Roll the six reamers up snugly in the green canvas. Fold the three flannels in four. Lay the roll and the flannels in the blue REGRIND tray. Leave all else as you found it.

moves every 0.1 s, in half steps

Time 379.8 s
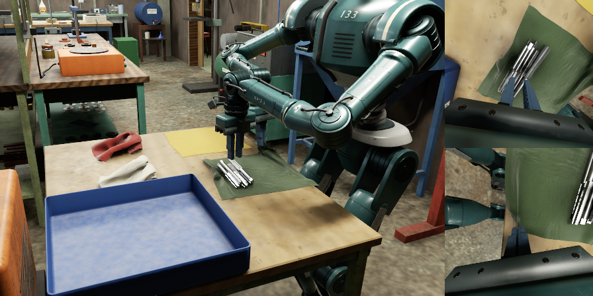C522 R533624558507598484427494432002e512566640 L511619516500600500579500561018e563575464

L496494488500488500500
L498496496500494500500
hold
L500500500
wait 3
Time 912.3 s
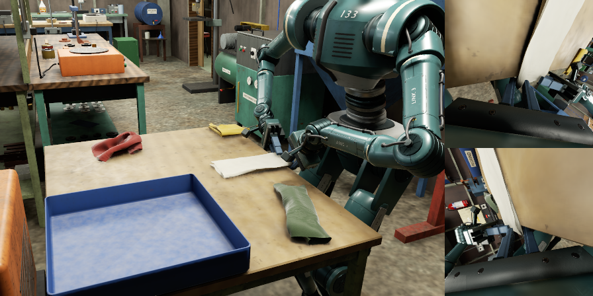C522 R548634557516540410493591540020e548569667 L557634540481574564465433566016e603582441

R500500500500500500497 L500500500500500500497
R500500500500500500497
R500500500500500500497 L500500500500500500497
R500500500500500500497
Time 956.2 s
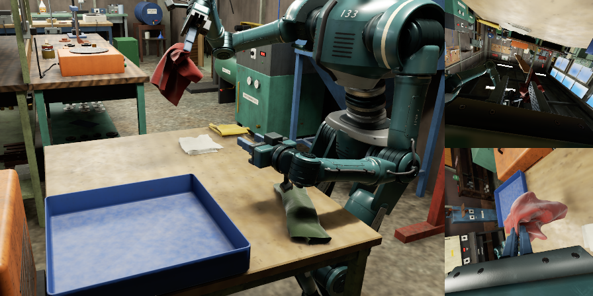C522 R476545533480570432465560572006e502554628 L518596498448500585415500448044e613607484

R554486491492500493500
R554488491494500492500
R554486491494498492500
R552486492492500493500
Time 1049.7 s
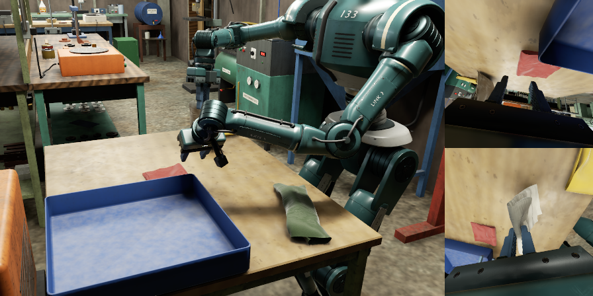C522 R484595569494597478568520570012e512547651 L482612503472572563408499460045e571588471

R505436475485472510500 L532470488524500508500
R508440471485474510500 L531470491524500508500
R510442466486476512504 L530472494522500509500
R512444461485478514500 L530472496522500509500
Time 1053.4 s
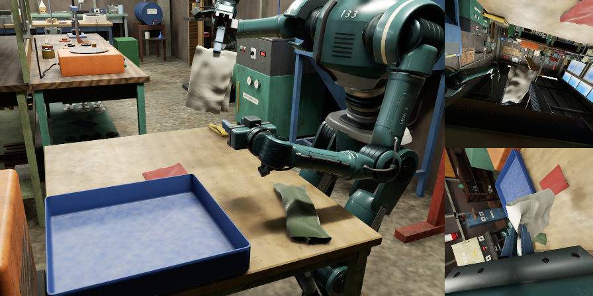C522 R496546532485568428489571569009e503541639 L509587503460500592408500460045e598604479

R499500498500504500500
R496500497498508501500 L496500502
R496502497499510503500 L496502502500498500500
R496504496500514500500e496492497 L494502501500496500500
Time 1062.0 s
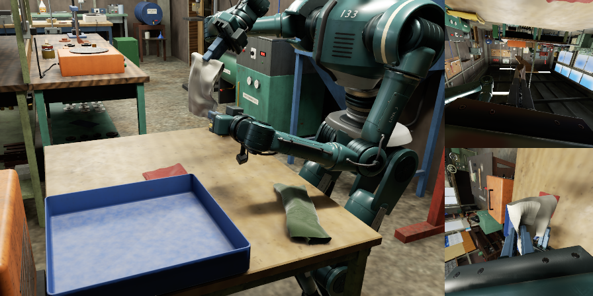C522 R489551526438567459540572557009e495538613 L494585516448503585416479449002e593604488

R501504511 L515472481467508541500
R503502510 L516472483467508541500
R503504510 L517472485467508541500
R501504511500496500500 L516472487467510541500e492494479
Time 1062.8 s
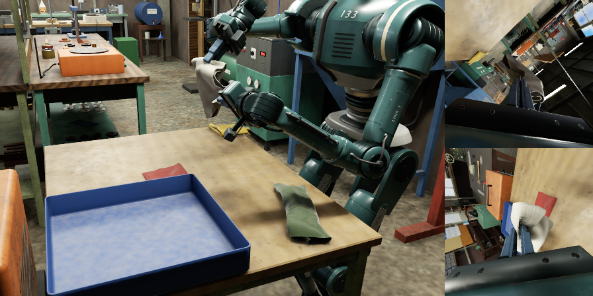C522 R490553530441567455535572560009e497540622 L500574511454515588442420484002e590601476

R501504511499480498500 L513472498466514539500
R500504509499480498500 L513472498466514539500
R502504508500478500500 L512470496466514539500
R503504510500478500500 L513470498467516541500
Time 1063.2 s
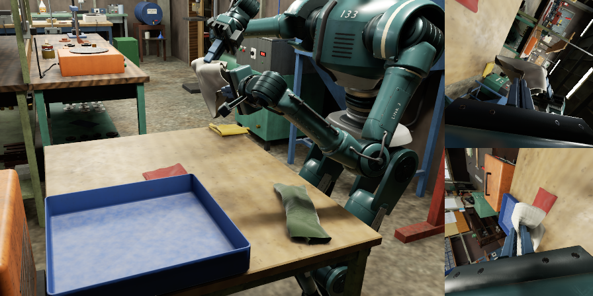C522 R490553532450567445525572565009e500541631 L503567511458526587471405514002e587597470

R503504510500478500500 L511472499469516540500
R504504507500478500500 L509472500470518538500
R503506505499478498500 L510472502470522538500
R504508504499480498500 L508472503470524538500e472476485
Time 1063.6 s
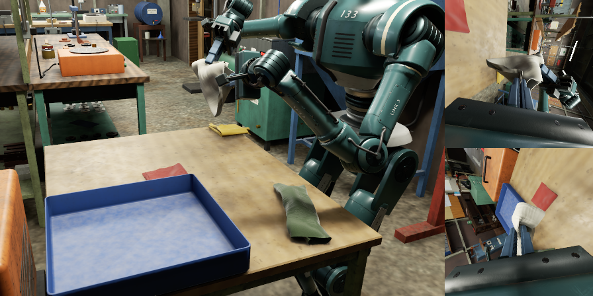C522 R491554534459567439515572568009e503542638 L505562511460534585498407536002e582592465

R504508504500478500500 L508472503470524538500
R504508504500478500500 L509470504470524538500
R504506504500478500500 L509472504470524538500
R506506504500478500500 L508472503470524538500
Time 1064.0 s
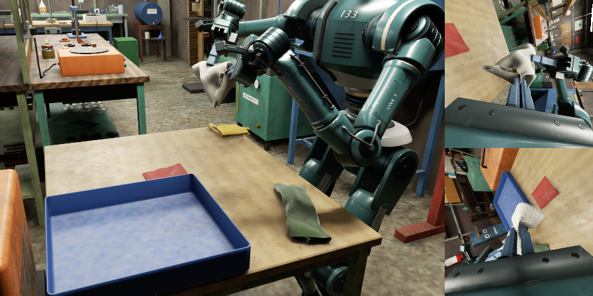C522 R492556535470567432503572570009e506543643 L507555511465544583535424555002e577586461

R508508503500482500500 L508472503471524537500
R507508501499486498500 L509472504471526537500
R509508500500490500500 L509472504471528537500
R512508496 L508474503471528537500
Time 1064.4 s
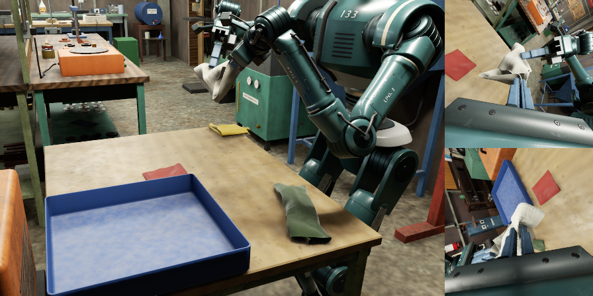C522 R493557535478567429495572569009e508543645 L509549512468553579563450559002e571579458

R513508496e498496496 L506474504473528536500
R513506494 L506474504473528536500e480462483
R509506496 L506476504477526530500e486458476
R509506496 L505480502480520523500e491466478
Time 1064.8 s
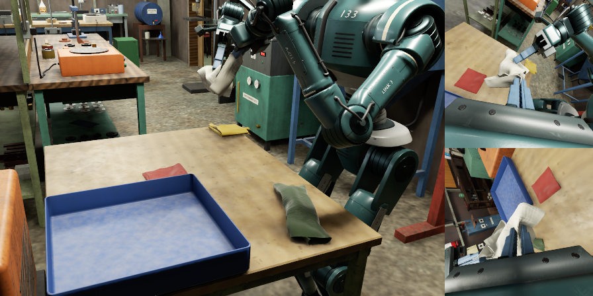C522 R496559534478567429494572570009e507543645 L511544513469560574584480551002e567571454

L504488500488512515500
L503494501496506509500
R500500500
hold
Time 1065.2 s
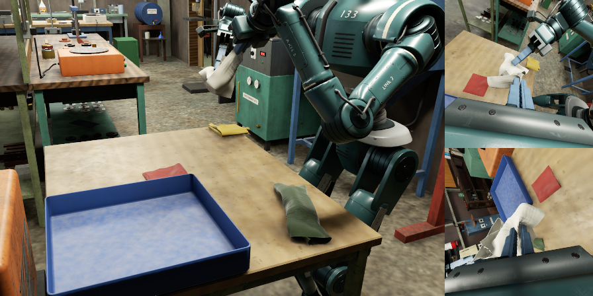C522 R496559534478567429494572570009e507544644 L511542513469562572588489547002e567569452

hold
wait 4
R500500500500500500540
R500500500500500500540
R500500500500500500536
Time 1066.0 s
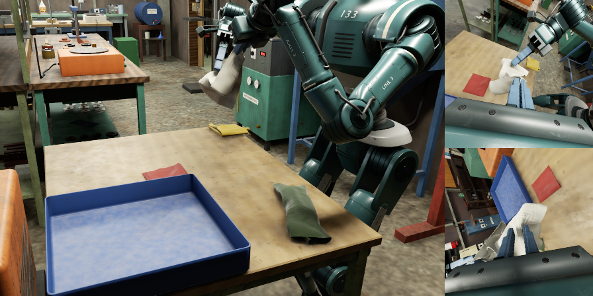C522 R496559534478567429494572570023e507544644 L511542513469561573588489547002e567569452

hold
hold
hold
hold
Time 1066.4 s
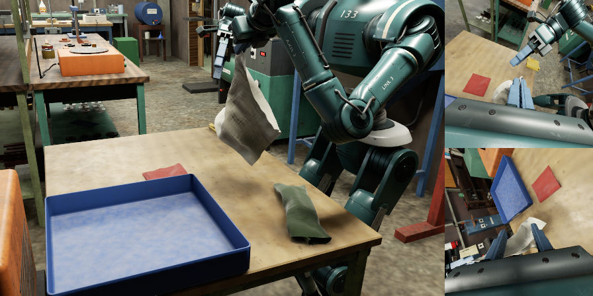C522 R496559534478567429494572570050e507544644 L511542513469562573588489547002e567569452

hold
hold
hold
hold
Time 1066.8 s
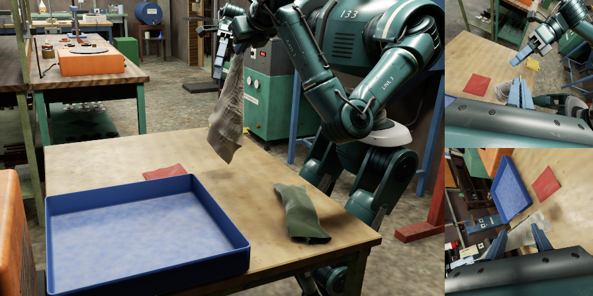C522 R496559534478567429494572570050e507544644 L511542513469561573588489547002e567569452

hold
hold
hold
hold
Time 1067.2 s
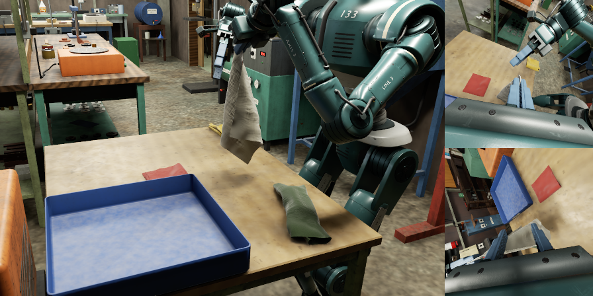C522 R496559534478567429494572570050e507544644 L511542513469562573588489547002e567569452

hold
hold
R502498504
R503496505
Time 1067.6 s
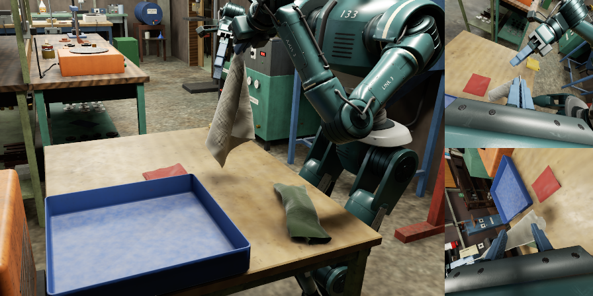C522 R496559534478567429494572570050e507543645 L511542513469562573588489547002e567569452

R503490514498500496500 L500500500498500501500
R505486522498502492500
R505490527496506487500
R502500526492508479500
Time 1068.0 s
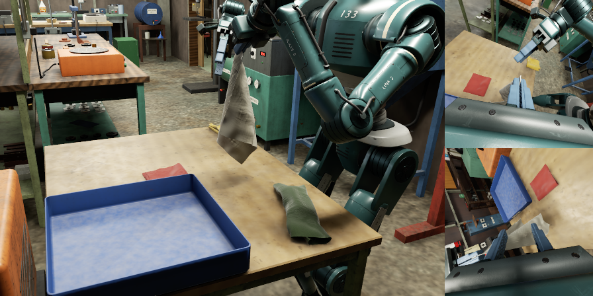C522 R497557538481567428500573568050e510542649 L511542513469562572588489547002e567569452

R498510523490510471500 L502500499
R495518521489512470500
R495522521488514468500 L502502499
R495520521488514468500
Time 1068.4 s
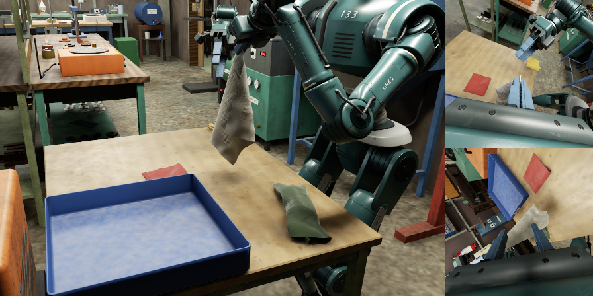C522 R497560543489565425522576562050e516542656 L511542513469562572588489547002e567569452

R494520519490514467500 L501502502
R494522519489514465500
R494522519487512466500
R495520521488512468500 L502500499
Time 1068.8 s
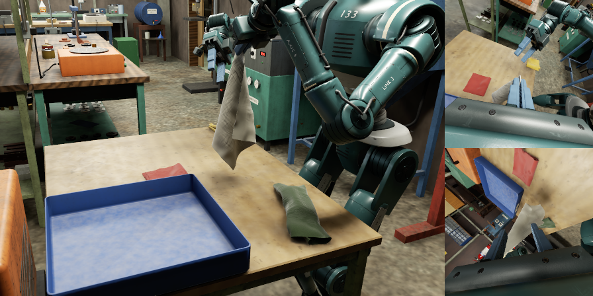C522 R496564546496561421543572553050e521542661 L512542513469562572588489547002e567569452

R496522520488512468500 L502502499
R497524517490512467500
R498528514490508467500 L500506500
R499534512489504465500 L500510500
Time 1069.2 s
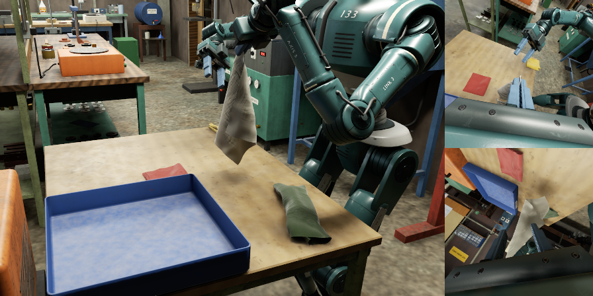C522 R495570551504553416566562542050e525542664 L512543513469562572588489547002e567570452

R501538506489502465500 L501514502
R502542504489498465500 L501514502
R504542503489496465500 L500516500
R504544503488496463500 L500516500
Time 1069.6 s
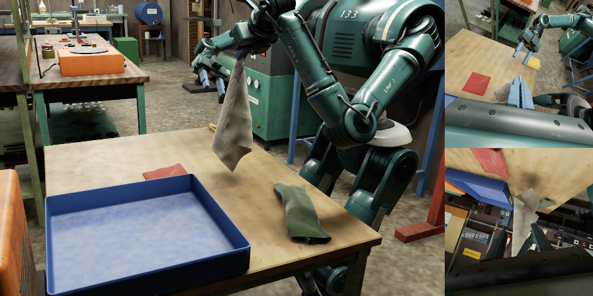C522 R495578552516545412579548539050e525547663 L512546513469562572588489547002e569572452

R504544503489498465500 L502516499
R503544501489496465500e492530484 L502518499
R503542501489496465500e490532480 L502518499
R501542502489496465500e494538479 L500516500
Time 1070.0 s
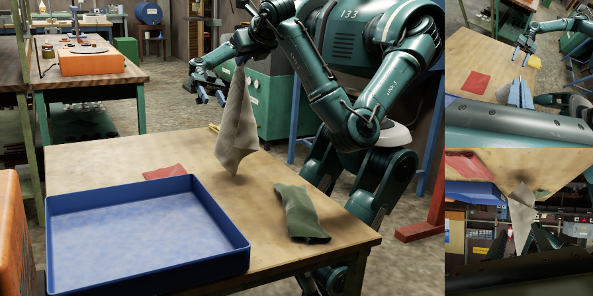C522 R495588552530530409589526538050e523554659 L512550513469562572588489547002e571574452

R504544503491496464500e500548478 L500516500
R504542503492498466500e505554475 L500516500
R504538503492498470500e508552476 L500514500
R501530502493498477500e509546478 L501512502
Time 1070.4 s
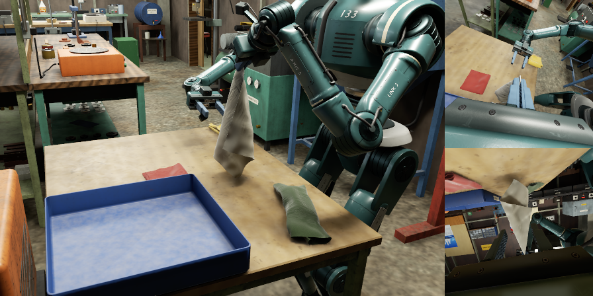C522 R496597553538515409592506539050e524565654 L512553513469562572588489547002e573576452

R500518500495498485500e508534485 L501508502
R500510500498500492500e507518492
L500500500
hold
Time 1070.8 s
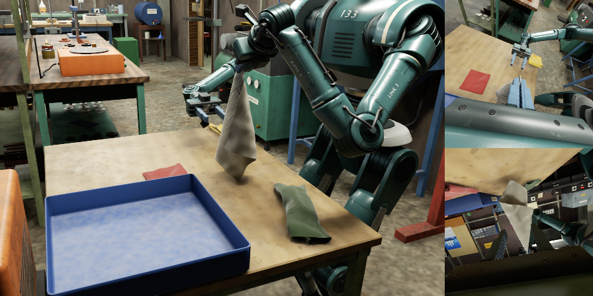C522 R496600553539510409592499539050e526570652 L512554513469562572588489547002e574577453

hold
hold
hold
hold
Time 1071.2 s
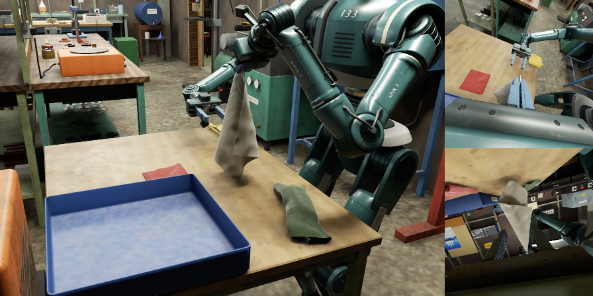C522 R496600553539510409592500539050e526570652 L512554513469562572588489547002e574577453

hold
hold
hold
hold
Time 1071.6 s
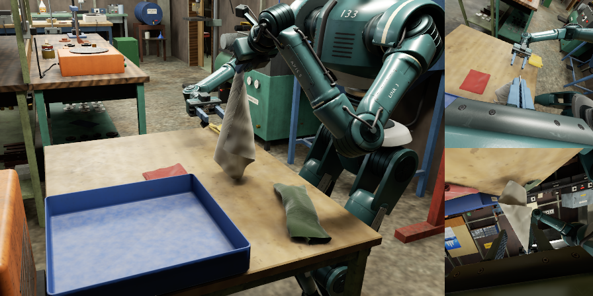C522 R496599553539511409592500539050e526570652 L512554513469562572588489547002e574577453

hold
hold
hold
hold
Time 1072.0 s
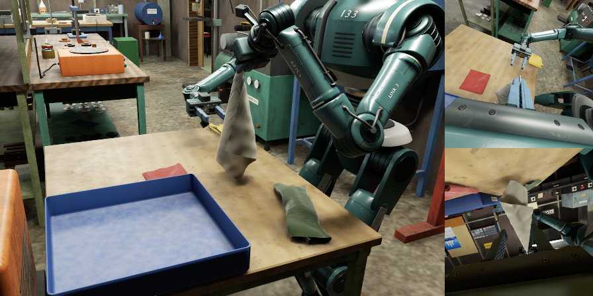C522 R496599553539511409592500539050e526570652 L512554513469562572588489547002e574577453

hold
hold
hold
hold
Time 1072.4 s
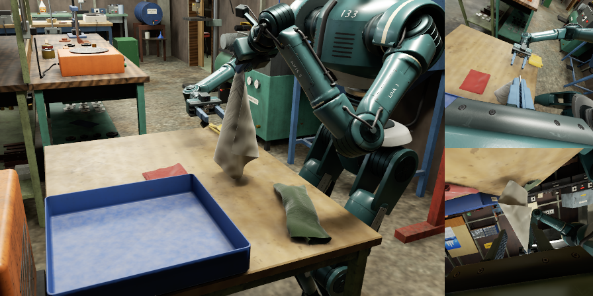C522 R496599553539511409592500539050e526570652 L512554513469562572588489547002e574577453

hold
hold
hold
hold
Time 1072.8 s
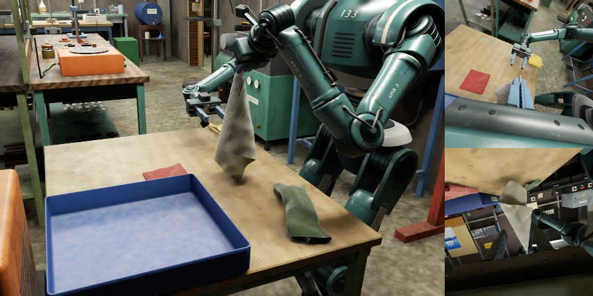C522 R496599553539511409592500539050e526570652 L512554513469562572588489547002e574577453

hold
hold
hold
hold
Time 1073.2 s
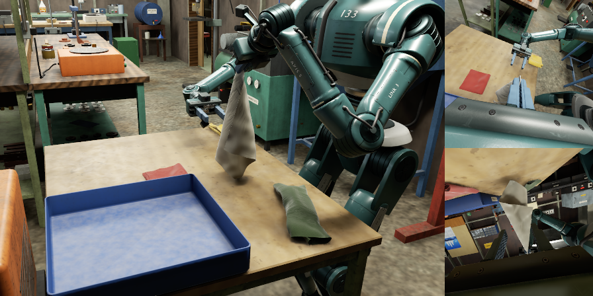C522 R496599553539511409592500539050e526570652 L512554513469562572588489547002e574577453

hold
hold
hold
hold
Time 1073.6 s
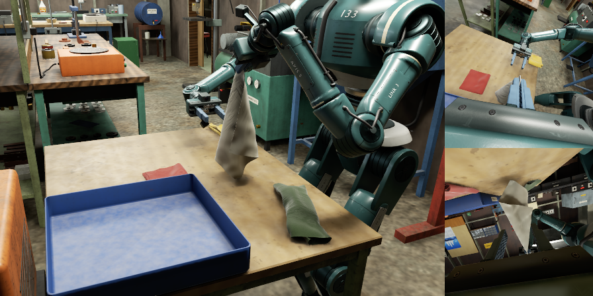C522 R496599553539511409592500539050e526570652 L512554513469562572588489547002e574577453

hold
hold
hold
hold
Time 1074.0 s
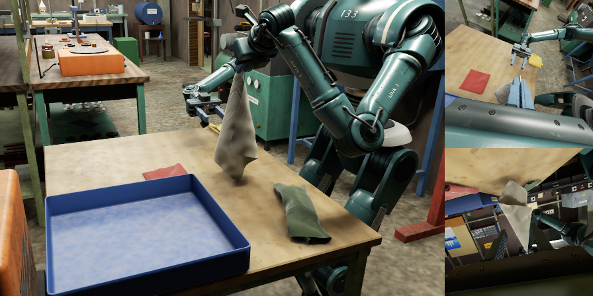C522 R496599553539511409592500539050e526570652 L512554513469562572588489547002e574577453

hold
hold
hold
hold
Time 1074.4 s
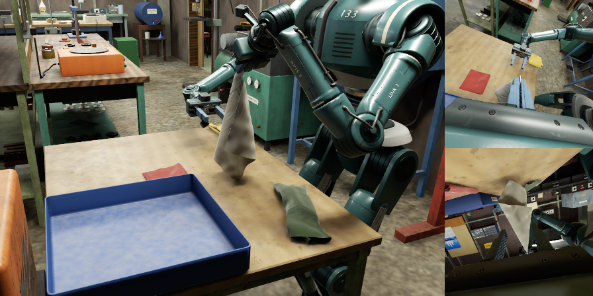C522 R496599553539511409592500539050e526570652 L512554513469562572588489547002e574577453

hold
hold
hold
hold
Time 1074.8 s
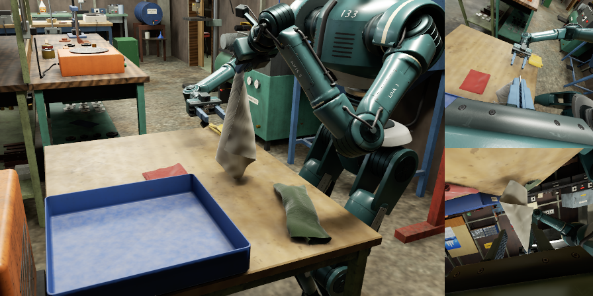C522 R496599553539511409592500539050e526570652 L512554513469562572588489547002e574577453

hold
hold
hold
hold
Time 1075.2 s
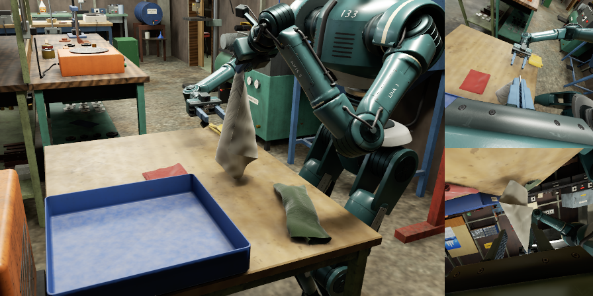C522 R496599553539511409592500539050e526570652 L512554513469562572588489547002e574577453

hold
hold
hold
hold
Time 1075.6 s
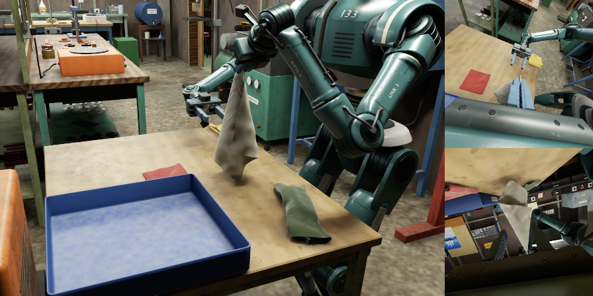C522 R496599553539511409592500539050e526570652 L512554513469562572588489547002e574577453

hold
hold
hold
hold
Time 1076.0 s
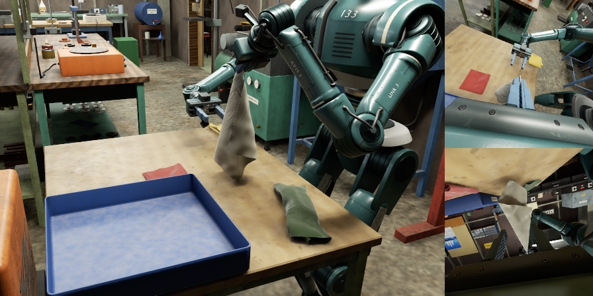C522 R496599553539511409592500539050e526570652 L512554513469562572588489547002e574577453

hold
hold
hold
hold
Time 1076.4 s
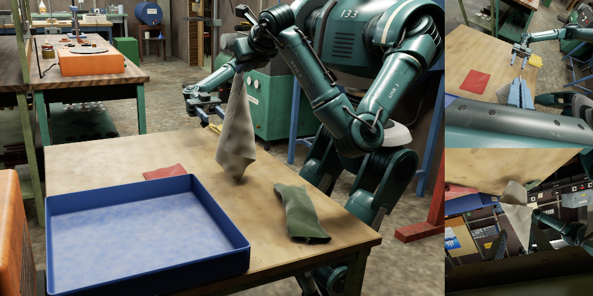C522 R496599553539511409592500539050e526570652 L512554513469562572588489547002e574577453

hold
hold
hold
Re506508499
R502500499500502500500 L499498498500496500500
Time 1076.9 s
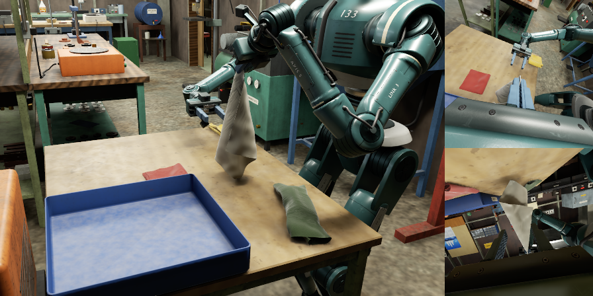C522 R496599553539510408592500539050e526570652 L512554513469562572588489547002e574577453

R503500496500504500500e511510504 L499498498500492500500
R502500495502506499500e513510504 L497498499500488500500
R505500493502508499500e515508508 L495496498500484500500
R506500490503512501500e517504512 L494496496500480500500
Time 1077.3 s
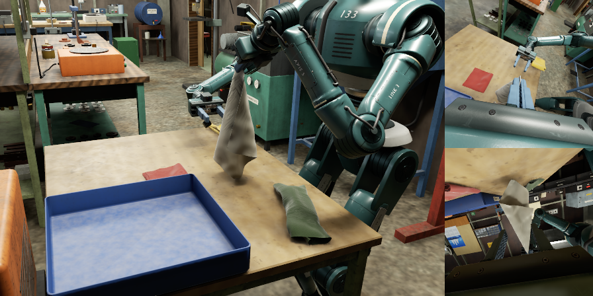C522 R497599552534511407594499534050e528572653 L511553513462562568582489556002e574577452

R504502491503514501500e520502512 L494496496500476500500
R504500491503514501500e519504511 L494494496500474500500
R506500490503514501500e519504511 L494494496500474500500
R507500487503514501500e518504509 L494494496500474500500
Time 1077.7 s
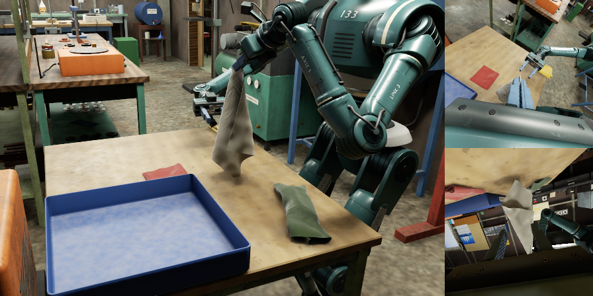C522 R498600550524514404597499524050e533573656 L510552512450562560571489570002e575577452

R505500488501514502500e518504509 L492494497500474500500
R505500488503514501500 L492496497500474500500
R505500488503514501500 L495496498500474500500
R507500487502514499500 L495498498500474500500
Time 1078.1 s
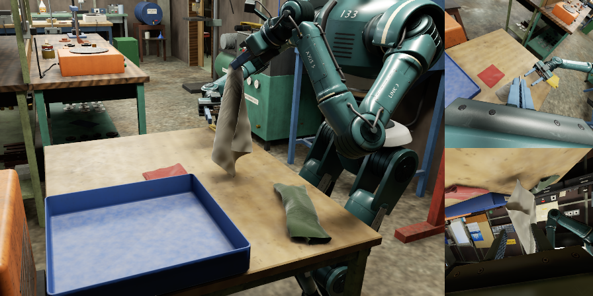C522 R499600547514515402599500514050e536573658 L509552512439562549556489582002e574577452

R507500487502514499500 L494500496500474500500
R507502487503514501500 L494502496500474500500
R507502487504514500500 L495504498500474500500
R506500486504514500500 L493506499500476500500
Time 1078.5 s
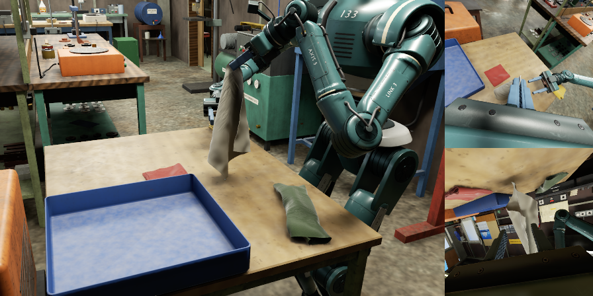C522 R501600544504518402600499504050e537572659 L507552511431562537539489591002e573577453

R506500486503514501500 L494506496500476500500
R509500487503514501500 L494506496500474500500
R507500487504514498500 L495506498500474500500
R505500488502512499500 L496508500500478500500
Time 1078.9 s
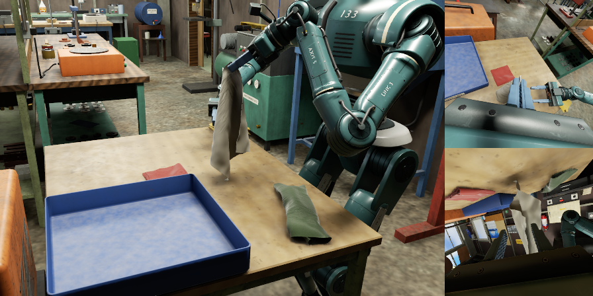C522 R502600542495519402600500494050e538571660 L506553511426562525524489597002e571577456

R504500489503510501500 L497506499500482500500
R505500493 L496504497500486500500
R503498496502504499500 L497502499500490500500
R501500497500504500500 L498502501
